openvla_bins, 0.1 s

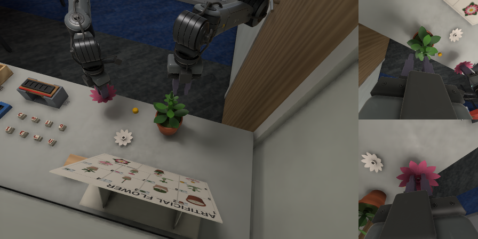R -309 -109 753, -11 52 85, -71 -63 30, 17. L 4 -99 608, -11 52 85, -99 0 -13, 26. Base. Camera 731, 11 -52 -85

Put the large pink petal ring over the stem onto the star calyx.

139 123 115 128 128 128 0 143 134 135 128 125 124 70 128 128 128
